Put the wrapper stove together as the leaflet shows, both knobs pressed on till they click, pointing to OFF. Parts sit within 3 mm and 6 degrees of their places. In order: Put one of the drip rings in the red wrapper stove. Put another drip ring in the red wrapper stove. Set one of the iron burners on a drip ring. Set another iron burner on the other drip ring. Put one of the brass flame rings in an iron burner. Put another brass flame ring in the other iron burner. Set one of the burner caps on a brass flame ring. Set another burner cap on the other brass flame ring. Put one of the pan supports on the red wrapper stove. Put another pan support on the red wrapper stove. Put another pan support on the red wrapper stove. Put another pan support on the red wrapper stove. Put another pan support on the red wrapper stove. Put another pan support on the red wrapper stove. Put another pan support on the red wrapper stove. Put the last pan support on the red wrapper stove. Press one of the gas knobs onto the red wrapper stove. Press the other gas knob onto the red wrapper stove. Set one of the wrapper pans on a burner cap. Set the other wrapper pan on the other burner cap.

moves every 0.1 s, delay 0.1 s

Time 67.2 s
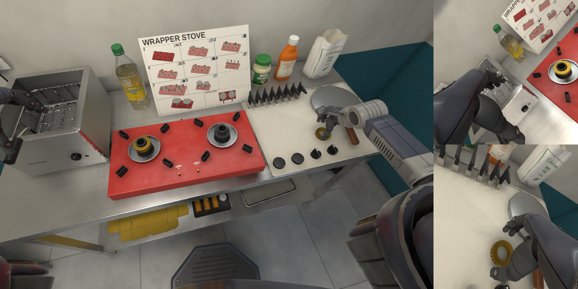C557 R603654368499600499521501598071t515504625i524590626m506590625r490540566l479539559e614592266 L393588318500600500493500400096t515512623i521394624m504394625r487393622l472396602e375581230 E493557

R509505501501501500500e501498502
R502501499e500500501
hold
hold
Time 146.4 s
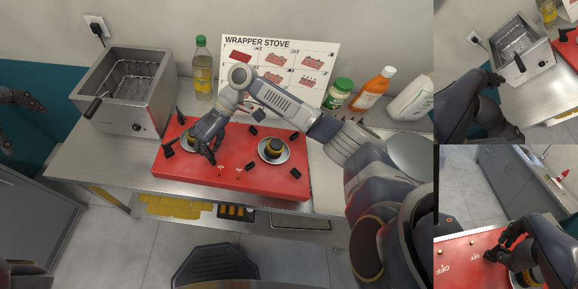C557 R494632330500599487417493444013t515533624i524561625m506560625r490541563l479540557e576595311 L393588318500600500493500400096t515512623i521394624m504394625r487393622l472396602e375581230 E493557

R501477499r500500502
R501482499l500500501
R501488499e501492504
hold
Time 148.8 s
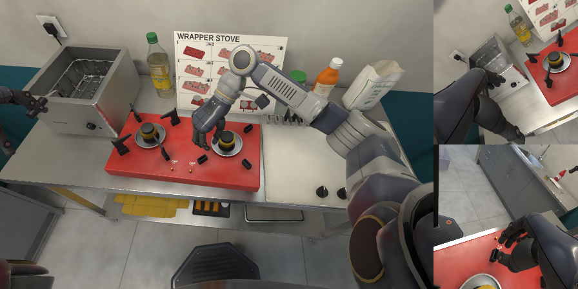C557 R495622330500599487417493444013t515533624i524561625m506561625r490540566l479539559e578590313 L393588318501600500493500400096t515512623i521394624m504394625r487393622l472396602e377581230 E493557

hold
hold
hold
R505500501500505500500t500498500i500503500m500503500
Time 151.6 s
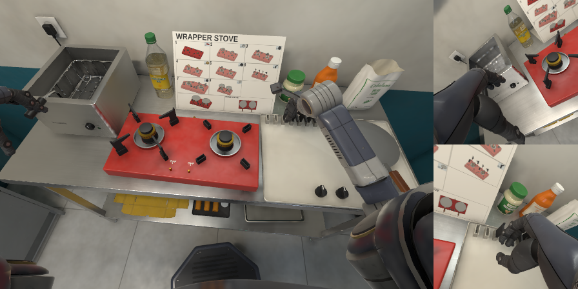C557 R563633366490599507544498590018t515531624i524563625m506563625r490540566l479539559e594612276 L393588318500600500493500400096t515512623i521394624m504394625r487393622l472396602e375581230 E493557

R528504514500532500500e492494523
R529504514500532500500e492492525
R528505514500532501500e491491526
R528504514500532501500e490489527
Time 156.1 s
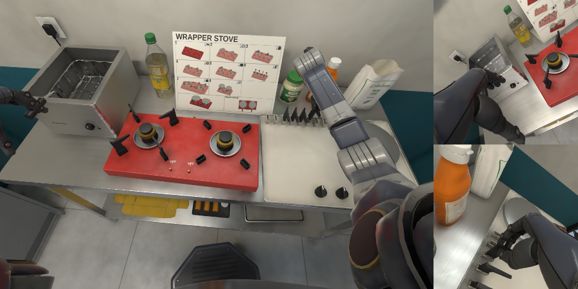C557 R593639382501599512600500492001t515539624i524555625m506556625r490541557l478541552e583600302 L393588318500600500493500400096t515512623i521394624m504394625r487393622l472396602e375581230 E493557

R491468494500494500500t508545469i495475486m498477485
R483463490500489500500m496477485r500501499l500500499
R471471484500482499500i494475486m497476485e509502493
R460483479500475499500i495474486
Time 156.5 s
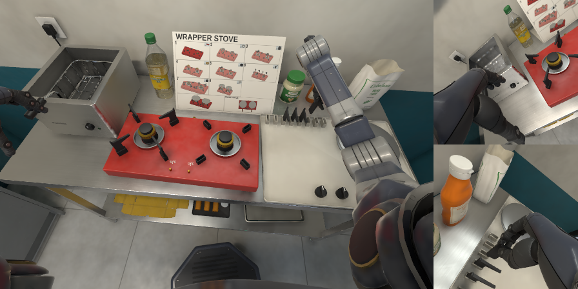C557 R589626380500599512600500502000t515541623i523555625m506555625r490542557l478541552e585599302 L393588318500600500493500400096t515512623i521394624m504394625r487393622l472396602e375581230 E493557

R454491476500471499500
R451493476500469499500
R450494475500468499500e503510486
R450495475501468499500e503507489
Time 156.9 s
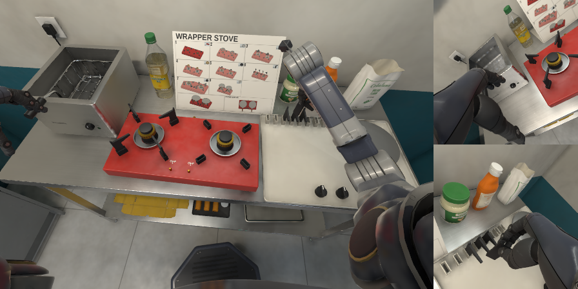C557 R569620371497599512590498543000t515541623i523555625m506555625r490543556l478541551e587604296 L393588318500600500493500400096t515512623i521394624m504394625r487393622l472396602e375581230 E493557

R450495475501469499500e501506491
R450494475500469500500e499505494
R450493476500468500500e499503497
R450494475501468500500e499502500
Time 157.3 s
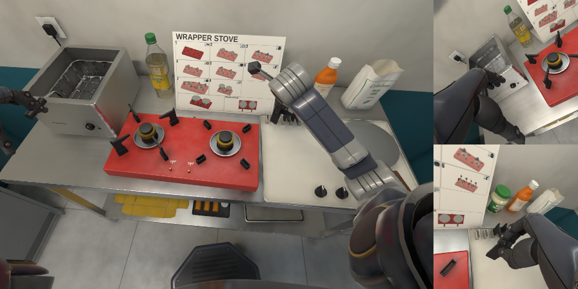C557 R546618360493599511560495580000t515541623i523555625m506555625r490543556l478541551e588607291 L393588318500600500493500400096t515512623i521394624m504394625r487393622l472396602e375581230 E493557

R450494475501469500500e498501502
R451494475501469500500e496499505
R450495476501468501500e495498507
R450497476501468501500e494498509
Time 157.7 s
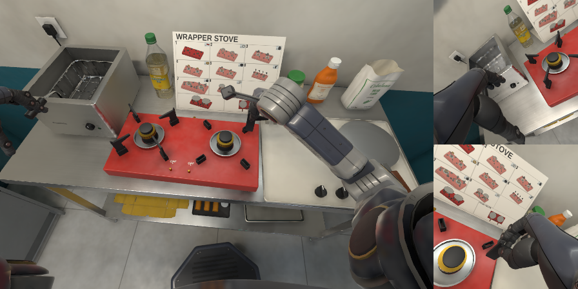C557 R523616349490599508515493599000t515541623i523555625m506555625r490543556l478541551e587607292 L393588318500600500493500400096t515512623i521394624m504394625r487393622l472396602e375581230 E493557

R451498475501469501500e492497510
R452500476501469501500e491497510
R455503478501471501500e491497510
R460505481501475501500e491498509
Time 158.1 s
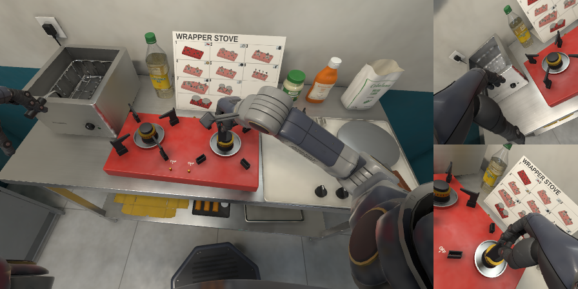C557 R501615338487599504466492594000t515541623i523555625m506555625r490543556l478541551e584606297 L393588318500600500493500400096t515512623i521394624m504394625r487393622l472396602e375581230 E493557

R471506485501482501500e493499506
R482507490500488501500
R492504496500494501500
hold
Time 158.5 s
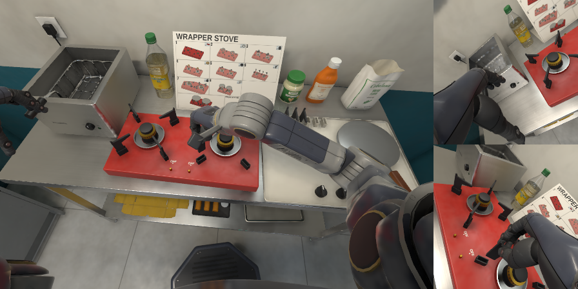C557 R487618331485599501440491580000t515541623i523555625m506555625r490543556l478541551e580605300 L393588318500600500493500400096t515512623i521394624m504394625r487393622l472396602e376581230 E493557

hold
hold
R501499499
R501504499
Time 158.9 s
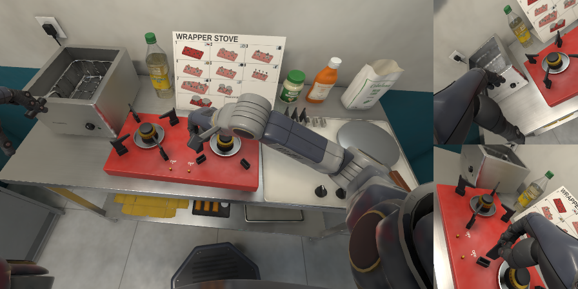C557 R486618331485599500439490579000t515541623i523555625m506555625r490543556l478541551e580606300 L393588318500600500493500400096t515512623i521394624m504394625r487393622l472396602e375581230 E493557

R502512499499500501500
R502517499498500501500
R502517499
R501515499
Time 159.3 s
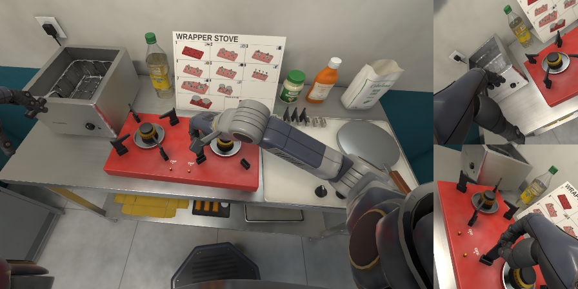C557 R486624331484599499439491579000t515541623i523555625m506555625r490543556l478541551e581608296 L393588318500600500493500400096t515512623i521394624m504394625r487393622l472396602e375581230 E493557

R501512499
R501511499
R501512499t508543471m498476484
R501512499e502503495
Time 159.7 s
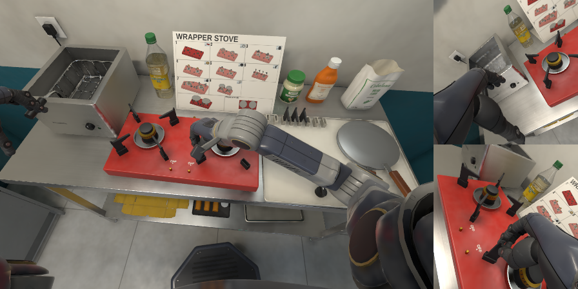C557 R486630331484599499439491579000t515541623i523555625m506555625r490543556l478541551e581611292 L393588318500600500493500400096t515512623i521394624m504394625r487393622l472396602e376581230 E493557

R502510499e502501496
R502506499
R501502499
hold
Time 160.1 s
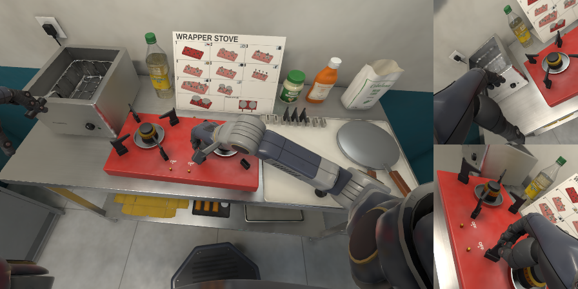C557 R486634331484599499439491579000t515541623i523555625m506555625r490543556l478541551e582613290 L393588318500600500493500400096t515512623i521394624m504394625r487393622l472396602e375581230 E493557

hold
Rt505534481i496480490m499481489
Rt501513495i499493497m500493497
Rt500499500i500501500m500501500
Rt500498500i500502500m500502500
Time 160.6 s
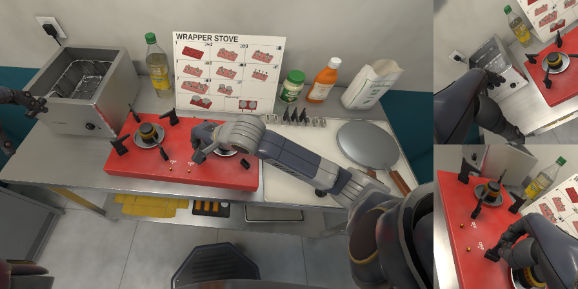C557 R486634331484599499439491579000t515540623i523555625m506555625r490543556l478541551e582613290 L393588318500600500493500400096t515512623i521394624m504394625r487393622l472396602e376581230 E493557

Rt500497500i500503500m500503500
Rt500497500i500504500m500504500
hold
Rt500497500i500502500r500499502l500499501
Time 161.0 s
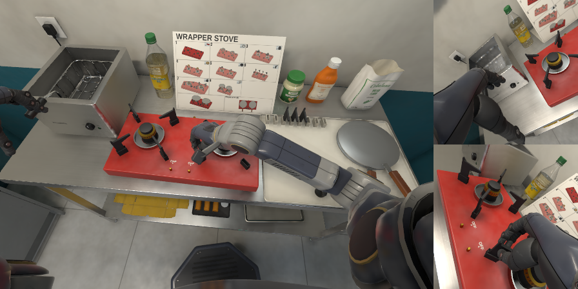C557 R486634331484599499439491579006t515537623i523558625m506558625r490543556l478541551e582613290 L393588318500600500493500400096t515512623i521394624m504394625r487393622l472396602e375581230 E493557

R501498499r500499504l501497503
R501489499t500498501r500499503l501498505
R503479500500502500500t500496501i500503500m500503500r500499506
R511476503500507500500
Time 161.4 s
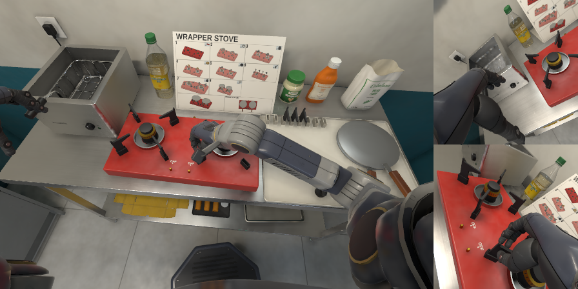C557 R486632331484599499439491579012t515534624i523561625m506561625r490541559l478539554e582612291 L393588318500600500493500400096t515512623i521394624m504394625r487393622l472396602e375581230 E493557

R519478508500512500500r500499505l500500502
R530489514499519499500r500500502e506499498
R539500518499525499500r500500502l500500502e508504489
R545505521499529499500e506508484
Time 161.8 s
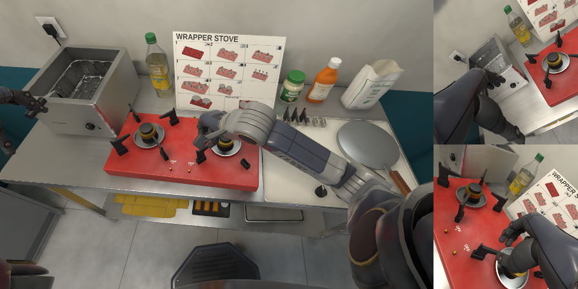C557 R494624335485599501455492589018t515531624i523564625m506563625r490540565l478539557e583610292 L393588318500600500493500400096t515512623i521394624m504394625r487393622l472396602e376581230 E493557

R547507523499531499500l501500502e504508485
R547508523499531500500e502506488
R547507523499531500500e500505492
R548507524499532499500e498503496
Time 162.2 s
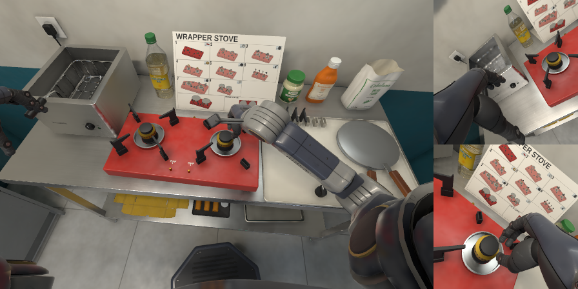C557 R514627346486599506500494600018t515531624i523564625m506564625r490540566l479539559e585614286 L393588318500600500493500400096t515512623i521394624m504394625r487393622l472396602e375581230 E493557

R547507524499532499500e497501500
R547508523499531500500e497499504
R547508523499531500500e498498507
R547507523499531500500e497495511
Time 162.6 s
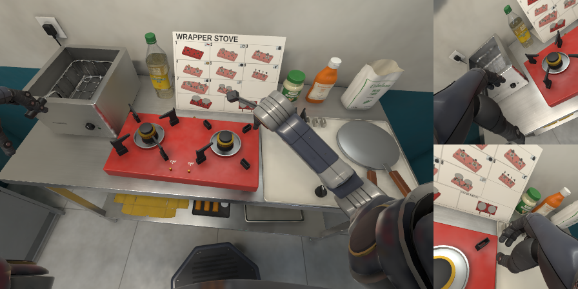C557 R535630357490599509547496588018t515531624i523564625m506564625r490540566l479539559e584615285 L393588318500600500493500400096t515512623i521394624m504394625r487393622l472396602e375581230 E493557

R546506523499531500500e497493514
R546507523499531500500e496492516
R547507524500531500500e496490518
R547507524500531500500e495487520
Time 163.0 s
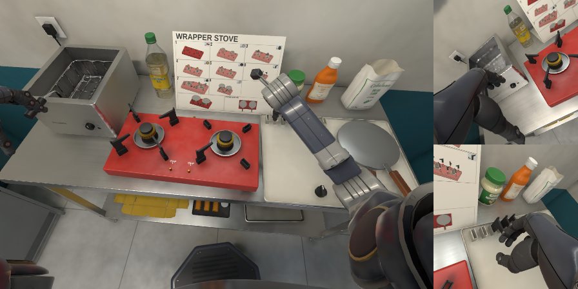C557 R556634368495599511583498556018t515531624i523564625m506564625r490540566l479539559e583612290 L393588318500600500493500400096t515512623i521394624m504394625r487393622l472396602e375581230 E493557

R546506523500531501500e494484523
R543507521500528501500e494483523
R538508518500525500500e493483522
R528508513500519500500
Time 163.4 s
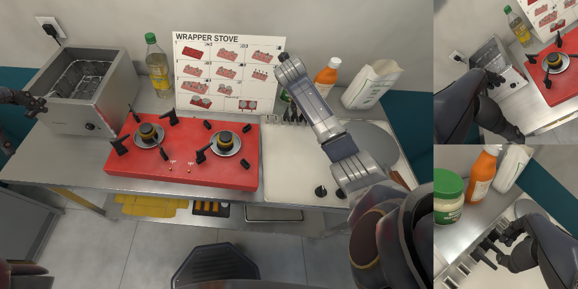C557 R576637379499599512599500513018t515531624i523564625m506564625r490540566l479539559e581606299 L393588318500600500493500400096t515512623i521394624m504394625r487393622l472396602e375581230 E493557

R518507508500512500500
R509504503500506500500
hold
hold
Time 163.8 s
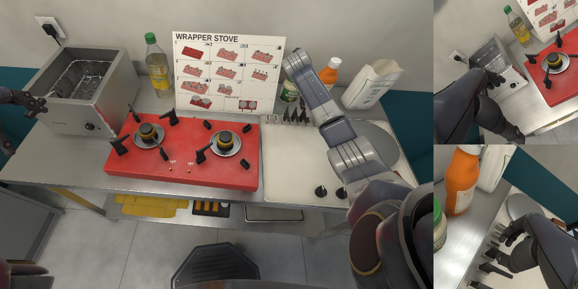C557 R585640383501599511600500492018t515531624i523564625m506564625r490540566l479539559e578601304 L393588318500600500493500400096t515512623i521394624m504394625r487393622l472396602e375581230 E493557

hold
hold
R501508499
R501516498501499500500t500501500
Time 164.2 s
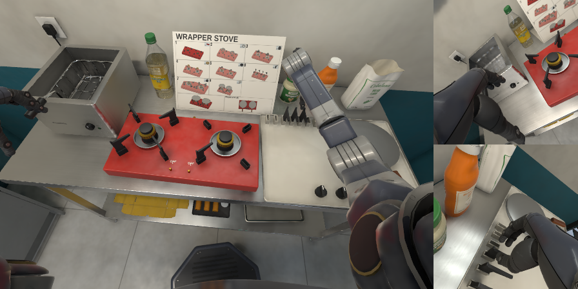C557 R585640383501599511600500492018t515531624i523564625m506564625r490540566l479539559e578601304 L393588318500600500493500400096t515512623i521394624m504394625r487393622l472396602e375581230 E493557

R500517498t500505499i500498500m500498500r500500499
R500514499t500502500r500499500
R500508499t500504499m500498499r500500499
R501502499t500499500m500499500r500500501
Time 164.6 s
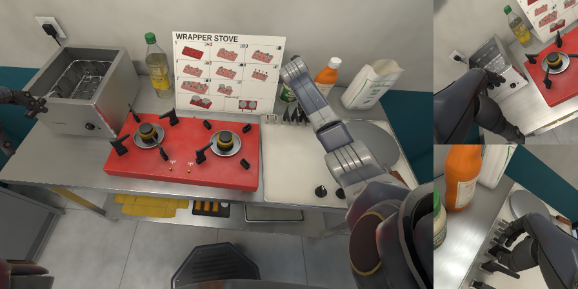C557 R585647383501599512600500493014t515533624i523562625m506562625r490540566l479539559e577604303 L393588318500600500493500400096t515512623i521394624m504394625r487393622l472396602e375581230 E493557

hold
Rt500502501i500495500m500496501
hold
Rt500504500i500495500m500495500
Rt500506500i500495500m500494500
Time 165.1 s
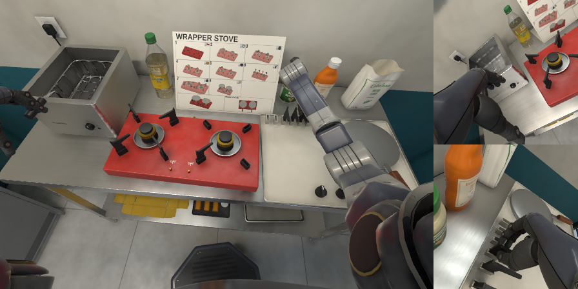C557 R585648383501599512600500493008t515535625i523558626m506559626r490540566l479539559e577604303 L393588318500600500493500400096t515512623i521394624m504394625r487393622l472396602e375581230 E493557

Ri500495500m500494500
Rt500500499i500494500m500499500
Rt500505498i500498499m500498498r500500499
Rt501511496i499497498m500497497r500500497l500501498
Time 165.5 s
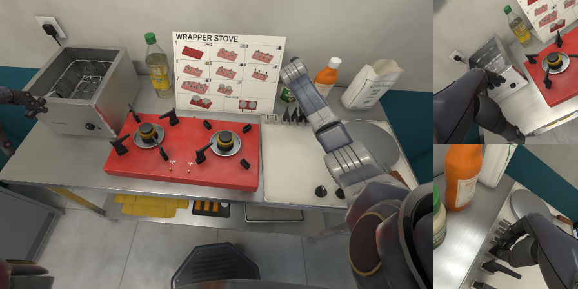C557 R585648383501599512600500493003t515536625i524554626m506555626r490540566l479539559e577604303 L393588318500600500493500400096t515512623i521394624m504394625r487393622l472396602e375581230 E493557

Rt501515495i499497497m500495497l501500497
Rt502513496i499495498r500500497l501500497
Rm499494497r500500497l501500497
Rr500500497
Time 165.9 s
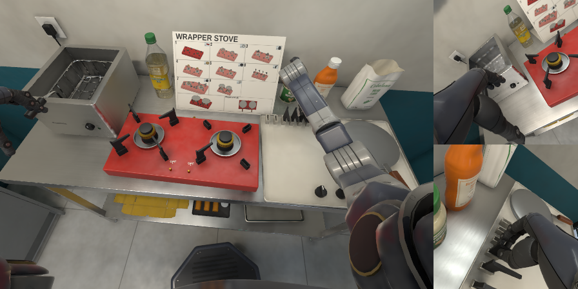C557 R585648383501599512600500493002t515538624i524555625m507555625r490540563l479539557e577604303 L393588318500600500493500400096t515512623i521394624m504394625r487393622l472396602e375581230 E493557

R500494499i498493497r500500497l500500498
R500485499r500500497l500500498
R501480499
R501480498m500494498r500501497l500501498
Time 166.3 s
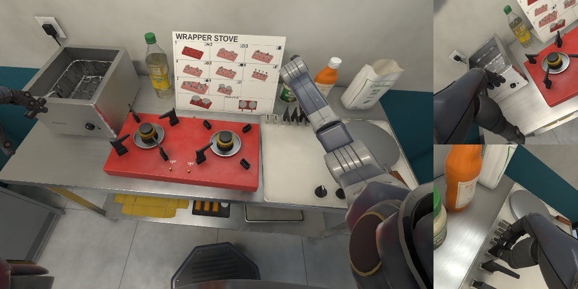C557 R585646383501599512600500493001t515538624i524555626m506555625r490540560l479539554e577604303 L393588318500600500493500400096t515512623i521394624m504394625r487393622l472396602e375581230 E493557

R501485498
hold
R501498499
Rr499501499l500501499
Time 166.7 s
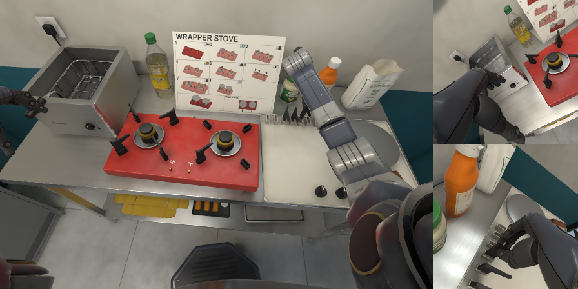C557 R585639383501599512600500493001t515538624i524554625m506555626r491541557l479540552e578602304 L393588318500600500493500400096t515512623i521394624m504394625r487393622l472396602e375581230 E493557

R500499499
hold
Rr500502499
hold
R500499498
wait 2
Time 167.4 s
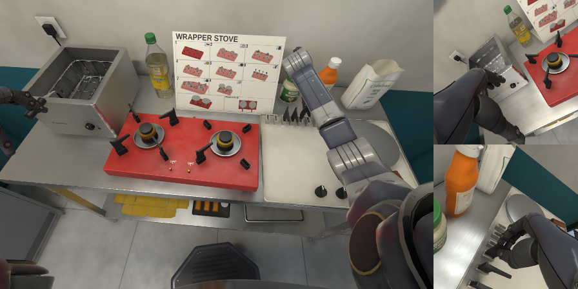C557 R585639383501599512600500493001t515538624i524554625m506555626r490543556l478541551e578602304 L393588318500600500493500400096t515512623i521394624m504394625r487393622l472396602e375581230 E493557

hold
R500489498500499500500t503524490i497488495m499489494r500499501l500500501
R498477497500496500500t506539478i495480490m498481488r500499502e507493502
R495470495500491500500t508547467i494475486m498476483r500500501e511494499
R492469491500486500500m498476484r500501500e512498495
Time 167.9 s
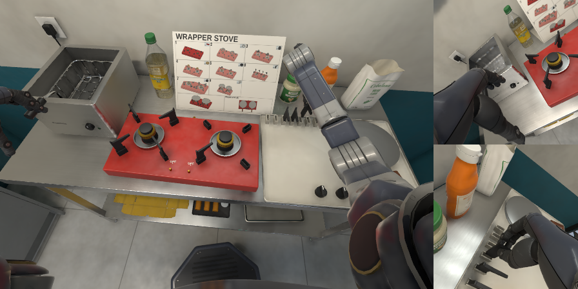C557 R585634382501599512600500496000t515539624i524554625m506554625r490542557l478541552e580601304 L393588318500600500493500400096t515512623i521394624m504394625r487393622l472396602e375581230 E493557

R489477488500479500500t508546468i493474486r500501499l500500499e514505487
R486488485500473500500e515511479
R484495484500470500500e514514475
R484497484500468499500e513513473
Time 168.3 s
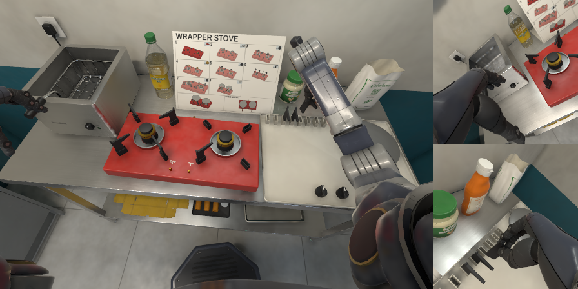C557 R579625378497599512596499526000t515540624i524554625m506554625r490543557l478541551e586603298 L393588318500600500493500400096t515512623i521394624m504394625r487393622l472396602e375581230 E493557

R483498483500468499500e512512473
R483497483501468500500e511510474
R483497484501468500500e510509474
R483497483500469500500e509507476
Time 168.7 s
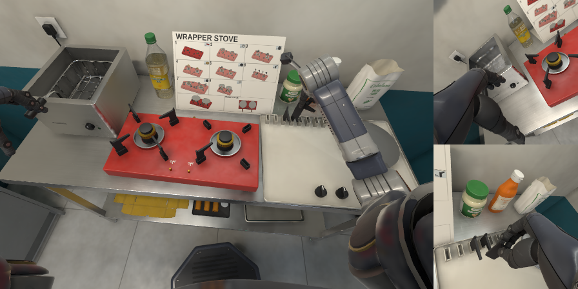C557 R571624371493599510572498569000t515540624i524554625m506554625r490543556l478541551e592609286 L393588318500600500493500400096t515512623i521394624m504394625r487393622l472396602e375581230 E493557

R483497483500468500500e508505478
R483496484501468500500e508504479
R483496484501468500500e508502482
R483497483500468500500e507500485
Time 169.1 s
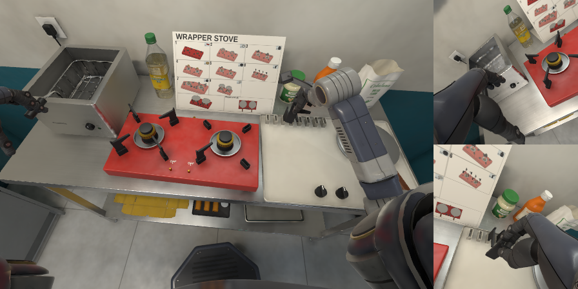C557 R564623365490599507537497593000t515540624i524554625m506554625r490543556l478541551e595611276 L393588318500600500493500400096t515512623i521394624m504394625r487393622l472396602e375581230 E493557

R483497483501468500500e507498488
R483497484501468500500e508497491
R483497484500468500500e508495496
R483497483500468501500e507494500
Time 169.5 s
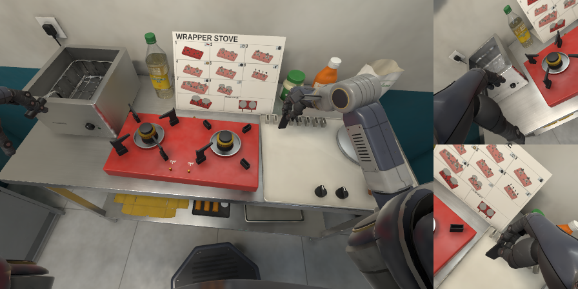C557 R555621357488599503482495598000t515540624i524554625m506554625r490543556l478541551e599611270 L393588318500600500493500400096t515512623i521394624m504394625r487393622l472396602e375581230 E493557

R483497483501468501500e507493503
R483497484501468501500
R483497484500468501500
R482496483500468501500
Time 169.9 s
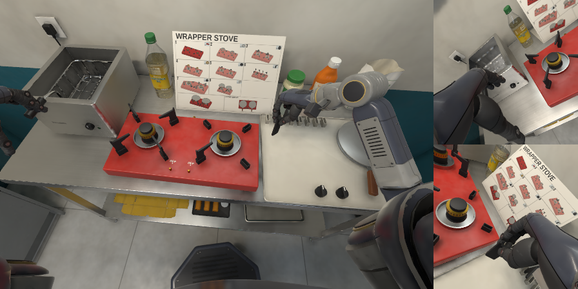C557 R548620350487599498443494582000t515540624i524554626m506554625r490543556l478541551e601608271 L393588318500600500493500400096t515512623i521394624m504394625r487393622l472396602e375581230 E493557

R482496483501468501500
R482497484501468501500
R482497484500468501500e499487522
R482497483500469501500t508545469i493473485
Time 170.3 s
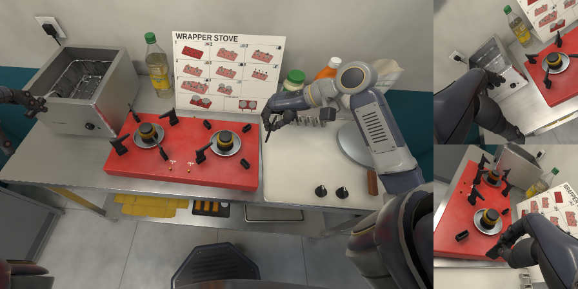C557 R539619342489599492408493539000t515540624i524554626m506554625r490543556l478541551e602604278 L393588318500600500493500400096t515512623i521394624m504394625r487393622l472396602e375581230 E493557

R483497483500469500500
R482497484500468501500
R482496484500468501500
R482497484500469501500e488487528
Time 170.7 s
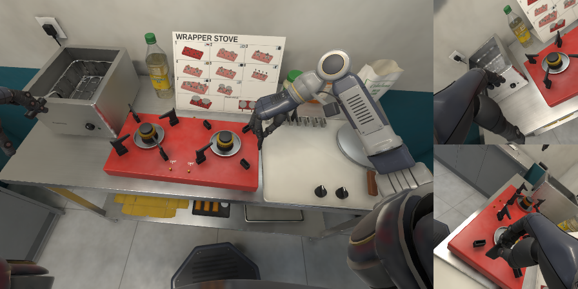C557 R531618335493599488401492491000t515540624i524554625m506554625r490543556l478541551e599600289 L393588318500600500493500400096t515512623i521394624m504394625r487393622l472396602e375581230 E493557

R484498484499471501500e489485526
R486499486499474500500e492481524
R490502489500481500500e497480518
R494504493500488501500e500484511
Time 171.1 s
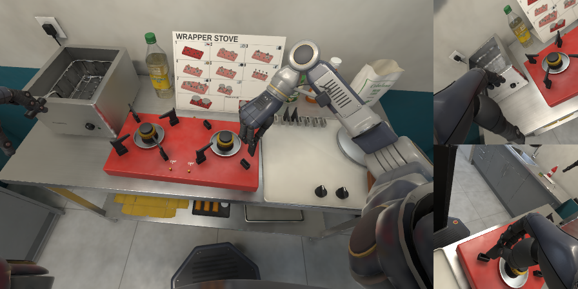C557 R525617329498599485412491453000t515540624i524554625m506554625r490543556l478541551e594593300 L393588318500600500493500400096t515512623i521394624m504394625r487393622l472396602e375581230 E493557

R497502496500494501500e500491506
R500500498
hold
hold
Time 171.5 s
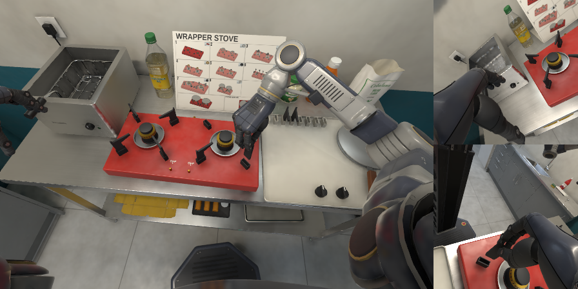C557 R522618327500599485422490439000t515540624i524554625m506554625r490543556l478541551e594588303 L393588318500600500493500400096t515512623i521394624m504394625r487393622l472396602e375581230 E493557

hold
hold
R501508499501500499500
R501517499502500498500
R500518499
